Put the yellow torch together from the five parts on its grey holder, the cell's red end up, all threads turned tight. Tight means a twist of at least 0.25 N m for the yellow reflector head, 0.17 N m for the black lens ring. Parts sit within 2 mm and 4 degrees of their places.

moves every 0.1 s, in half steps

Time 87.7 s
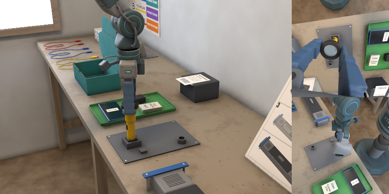C524 R486619496499600500513500599050e427484469

R523500487500620498500
R519500482497620499500
R515500479497620499500
R511500474499620499500
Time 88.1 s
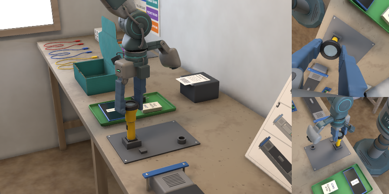C524 R490619493499600500579500561050e429486467

R505500473498618499500
R499500472498618499500
R493500473498620500500
R487500473498620500500
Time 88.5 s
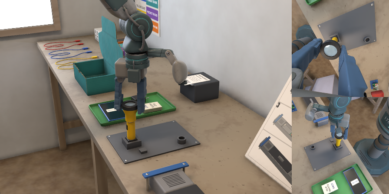C524 R491619487500600501594500466050e429485464

R481500477498620501500
R482500483498592501500
R489500492499546501500
hold
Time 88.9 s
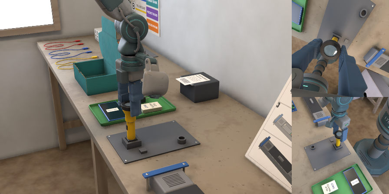C524 R489619484501600500555500417050e428483463

hold
hold
R497500501500498500510
R497500501500498500509
hold
